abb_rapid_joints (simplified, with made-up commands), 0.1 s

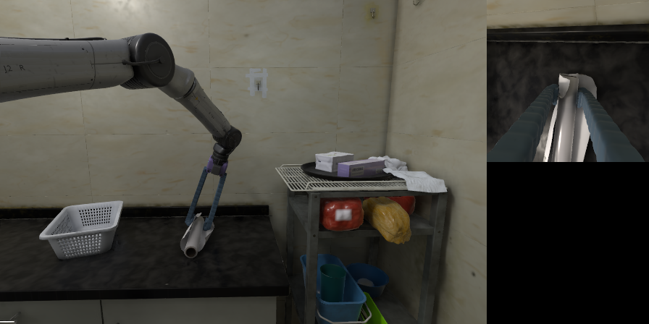R joints 74 72 52 27 58 -44, 435 -867 39, 37 9 -92, -65 -69 -32, 47. Torso joints 208. Camera -461 -223 489, 69 -71 -17, -72 -69 -1
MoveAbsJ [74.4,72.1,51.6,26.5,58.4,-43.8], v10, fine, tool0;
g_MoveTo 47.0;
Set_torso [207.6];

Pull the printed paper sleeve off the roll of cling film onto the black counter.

MoveAbsJ [73.3,70.7,54.4,24.6,55.2,-42.7], v150, fine, tool0;
g_MoveTo 44.1;
